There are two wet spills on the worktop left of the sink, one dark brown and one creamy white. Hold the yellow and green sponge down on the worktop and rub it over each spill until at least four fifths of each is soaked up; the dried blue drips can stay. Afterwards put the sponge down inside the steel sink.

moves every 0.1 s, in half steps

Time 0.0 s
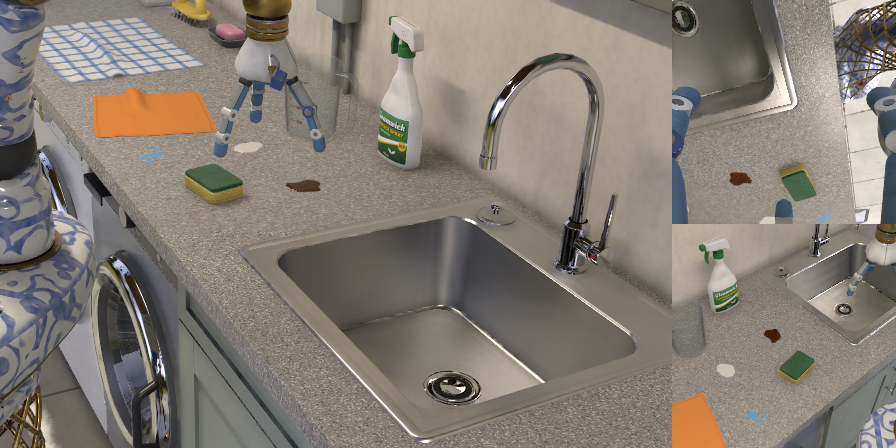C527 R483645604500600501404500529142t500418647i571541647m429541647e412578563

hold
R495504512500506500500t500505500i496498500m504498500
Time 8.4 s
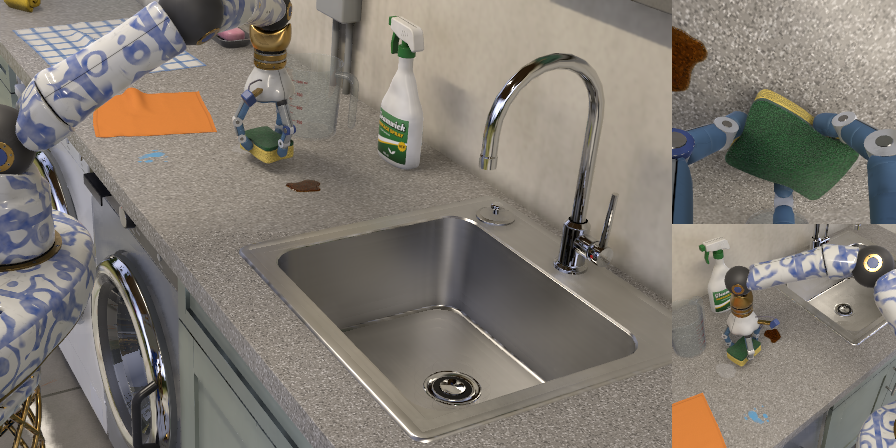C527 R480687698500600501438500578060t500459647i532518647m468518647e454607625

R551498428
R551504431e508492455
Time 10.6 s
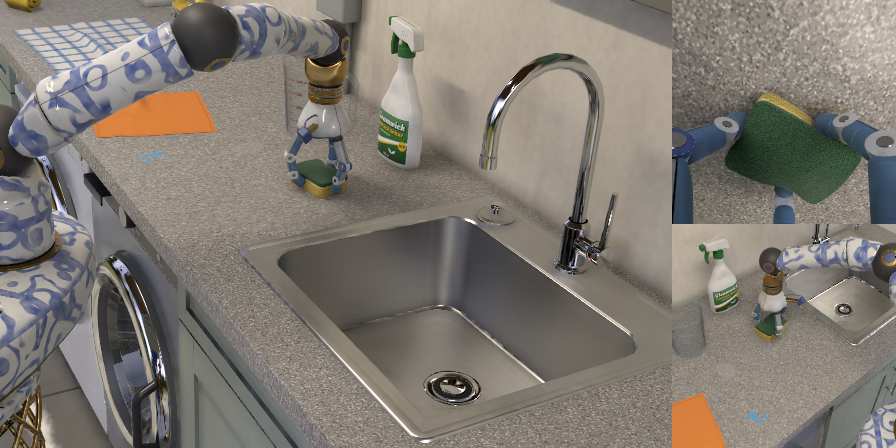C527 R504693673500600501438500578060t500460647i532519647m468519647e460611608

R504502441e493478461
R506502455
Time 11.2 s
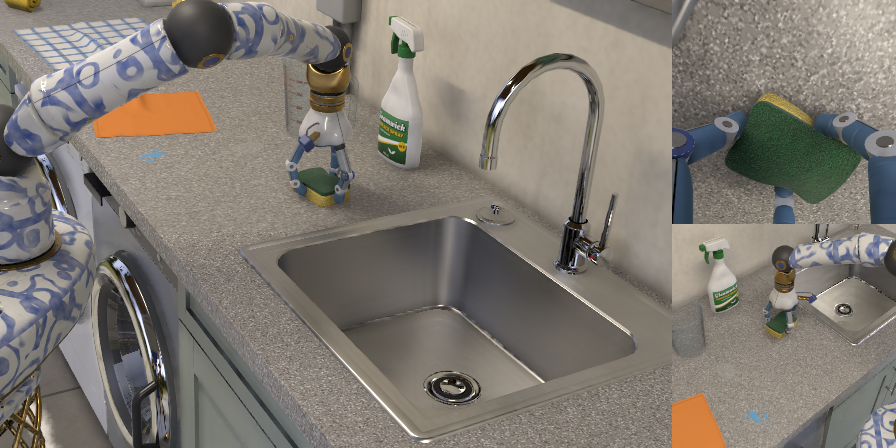C527 R505693665500600501438500578060t500460647i532519647m468519647e459607601

R501500498
R504488493
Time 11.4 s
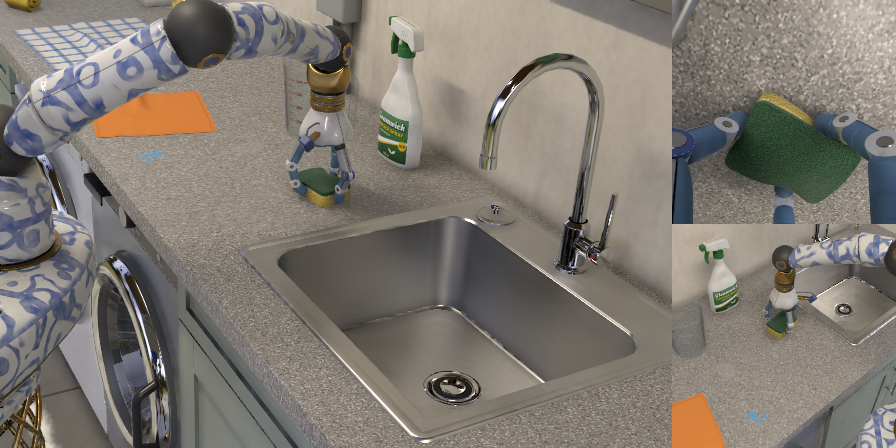C527 R505693665500600500438500578060t500460647i532519647m468519647e459608601

R505474484
R509458474
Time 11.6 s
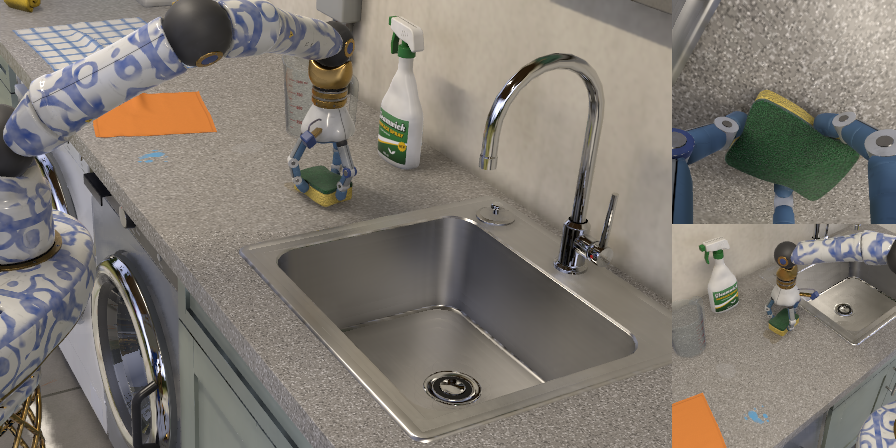C527 R506689663500600500438500578061t500459647i532518647m468518647e459606600

R512448460
R521452440
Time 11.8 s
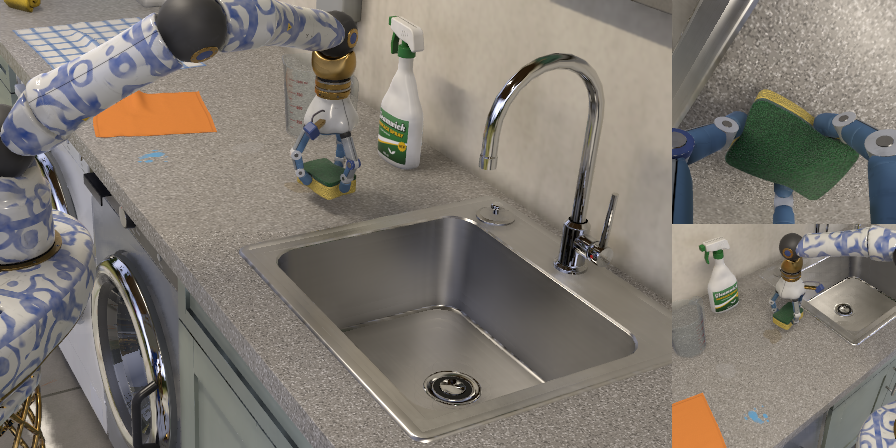C527 R508684658501600501438500578061t500459647i532518647m468518647e457604597

R526464421
R529480410499500502500
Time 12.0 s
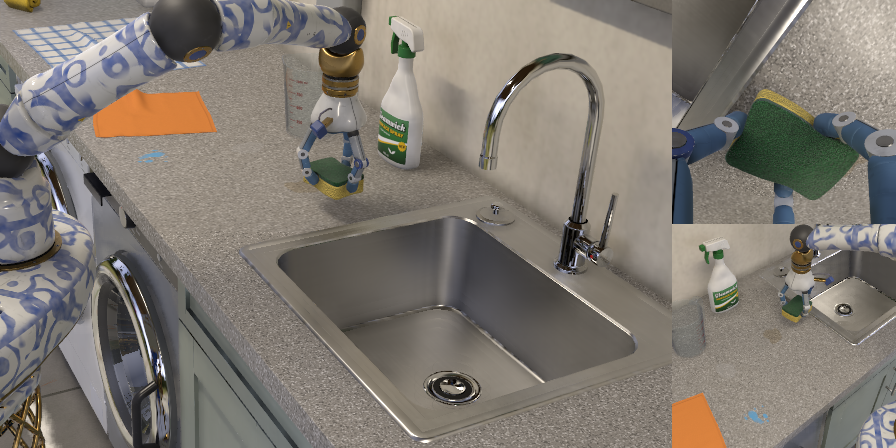C527 R511680649500600501438500578061t500459647i532518647m468518647e456602592

R529492405
R532500404
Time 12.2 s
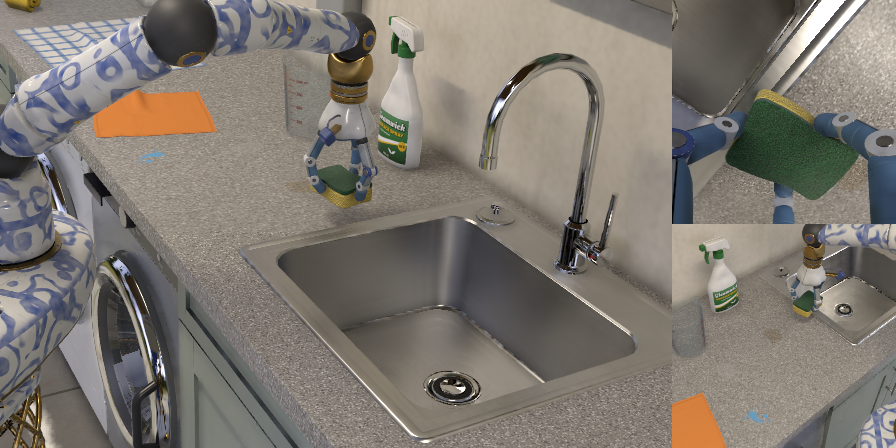C527 R514680639500600500438500578061t500459647i532518647m468518647e455602586

R533500403e490500456
R532500404
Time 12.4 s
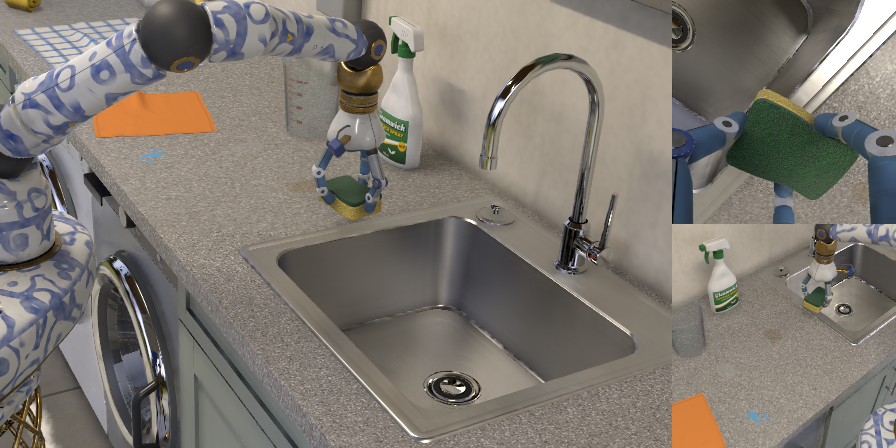C527 R518680629500600500438500578061t500459647i532518647m468518647e454602581

R530500403
R530506403
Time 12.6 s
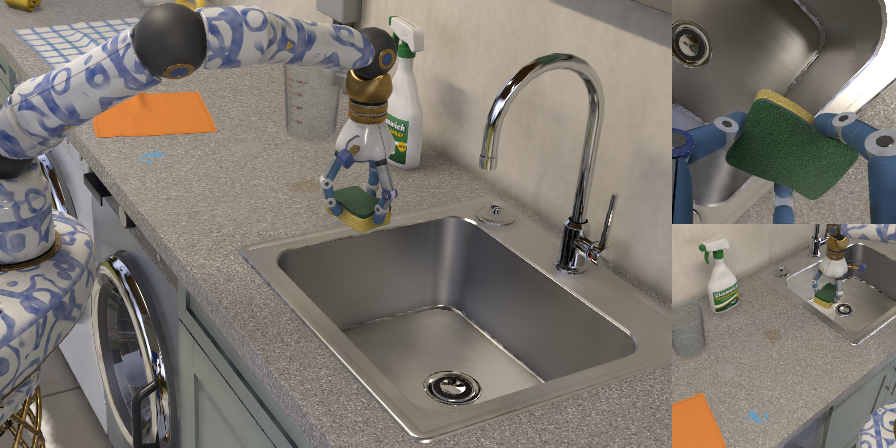C527 R521680618500600500438500578061t500459647i532518647m468518647e453603577

R530512406
R528530415
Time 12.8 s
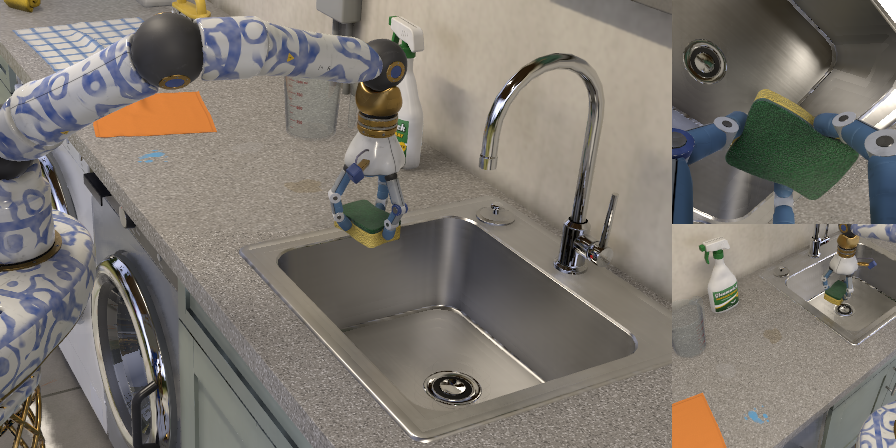C527 R524682609500600500438500578061t500459647i532518647m468518647e453605572

R524552427
R517576447
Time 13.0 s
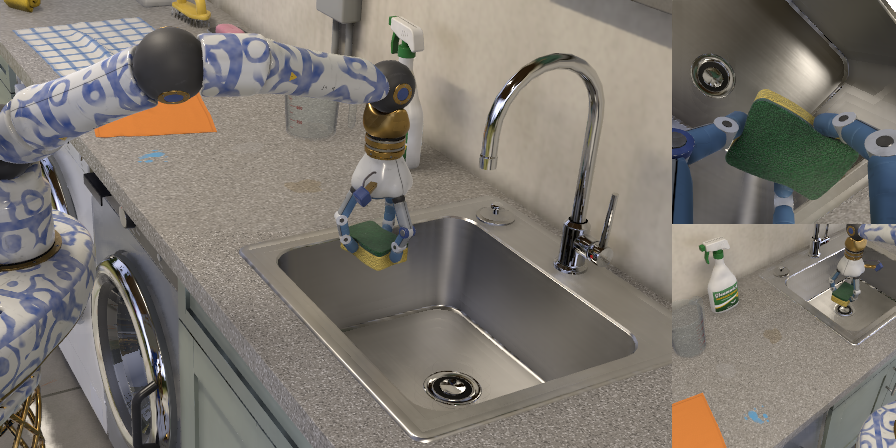C527 R527688601500600500438500578061t500459647i532518647m468518647e454609569

R510588469
R505588488e515534494
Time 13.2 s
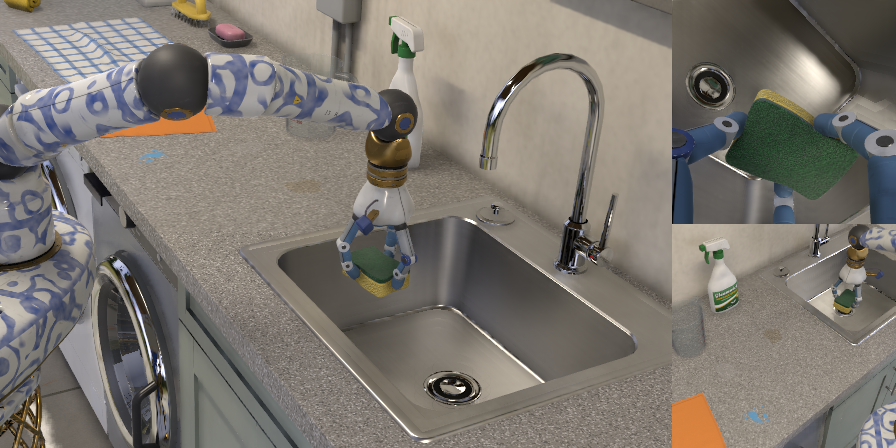C527 R528698599500600500438500578061t500459647i532518647m468518647e456613567

R503578497
R500562500
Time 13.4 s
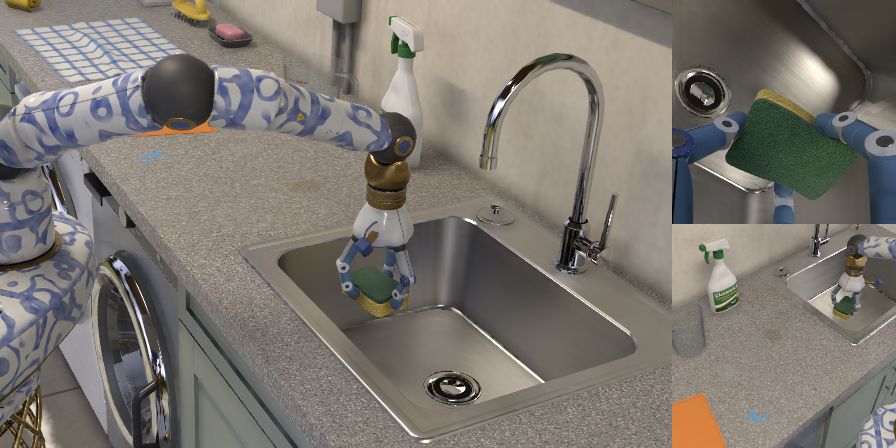C527 R528706599500600500438500578061t500459647i532518647m468518647e457617567

R499544502
R499524502
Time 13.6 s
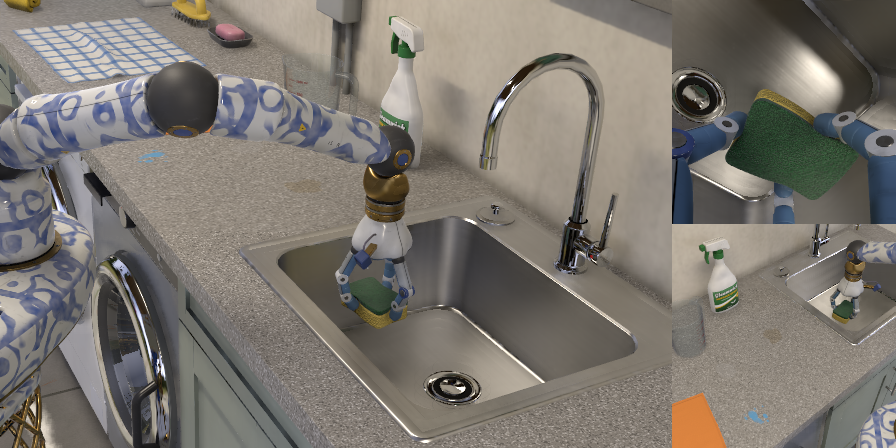C527 R528710599500600500438500578061t500459647i532518647m468518647e458619567

hold
hold
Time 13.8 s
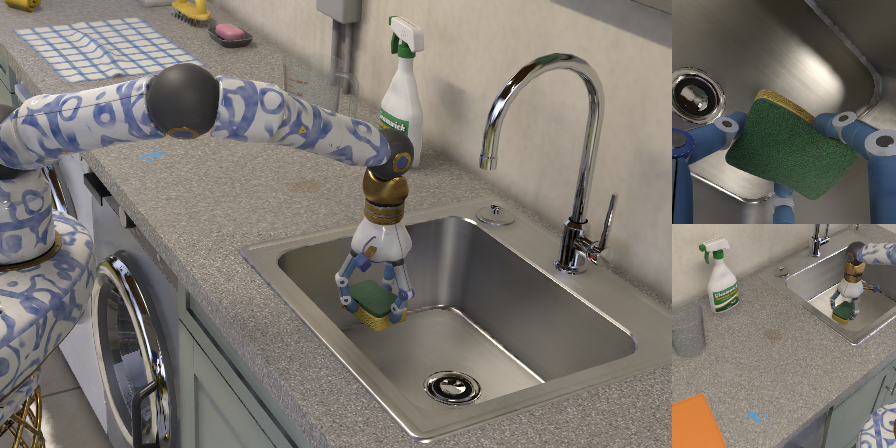C527 R528711599500600500438500578061t500459647i532518647m468518647e459620567

hold
R500518500
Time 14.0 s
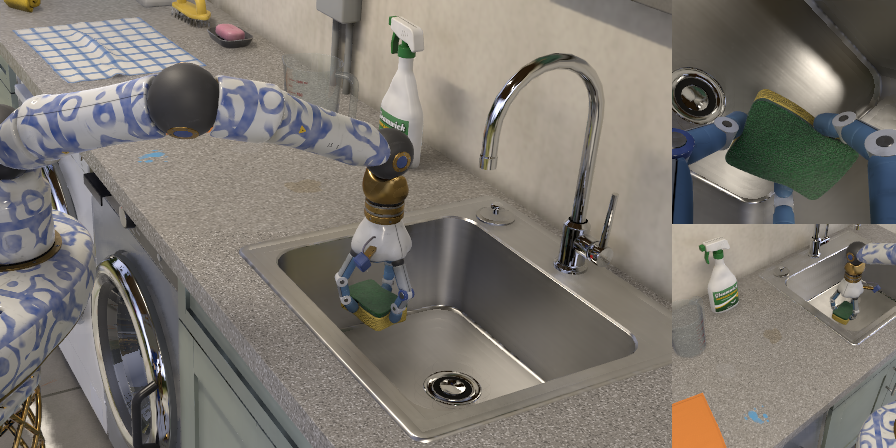C527 R528711599500600500438500578061t500459647i532518647m468518647e459620566

R500538500
R500554500
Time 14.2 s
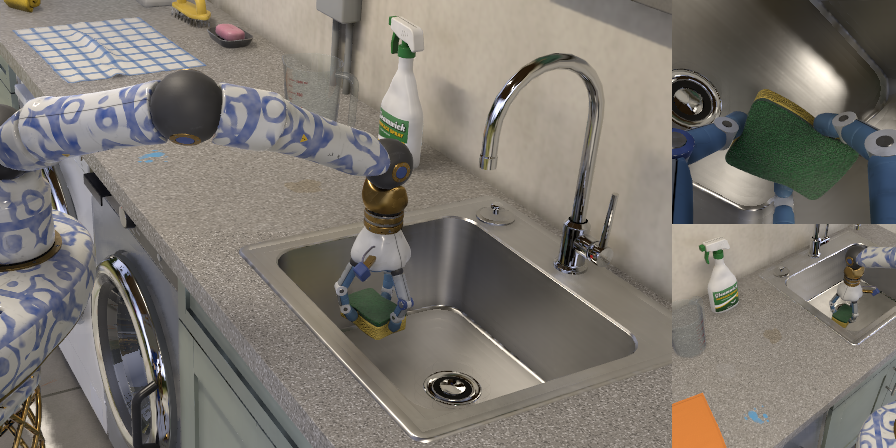C527 R528716599500600500438500578061t500459647i532518647m468518647e459622566

R500560500
R500562500
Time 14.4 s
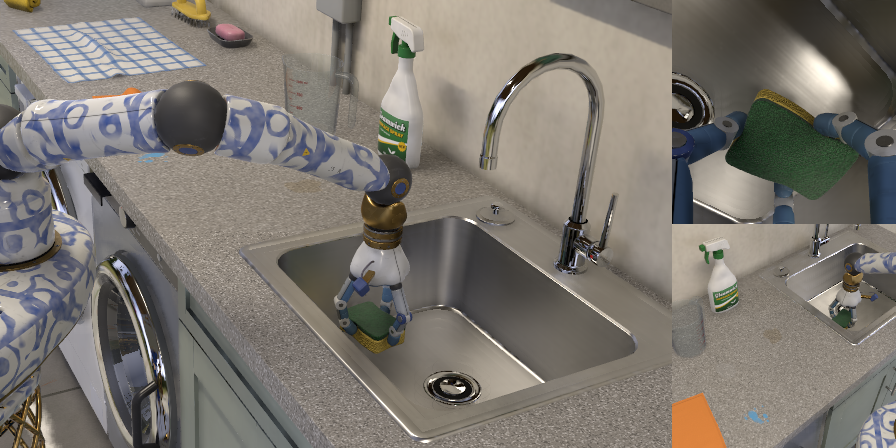C527 R528723599500600500438500578061t500459647i532518647m468518647e461625566

R500560500
R502550501
